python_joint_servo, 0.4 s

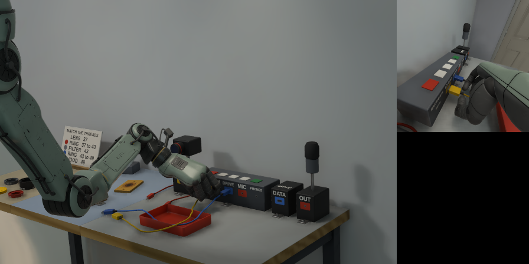R joints -36 26 80 -48 -91 106, 690 234 28, 45 7 -89, 34 -93 10, 9, tips 22 36 128, 24 75 130, 8 52 87, -13 49 76. Torso joints 636. Base. Camera -159 -1367 649, 45 86 -23, 88 -47 -6
arm.servo_j([-0.628, 0.462, 1.388, -0.836, -1.594, 1.851])
arm.gripper.move(0.009)
arm.move_thumb(0.022, 0.036, 0.128)
arm.move_index(0.024, 0.075, 0.130)
arm.move_middle(0.008, 0.052, 0.087)
arm.move_ring(-0.013, 0.049, 0.076)
torso.move(0.636)
base.move(0.000, 0.000, 0.000)

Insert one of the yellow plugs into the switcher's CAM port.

arm.gripper.move(0.000)
arm.move_thumb(0.022, 0.040, 0.128)
arm.move_index(0.025, 0.066, 0.131)
arm.move_middle(0.008, 0.053, 0.090)
arm.move_ring(-0.013, 0.049, 0.080)
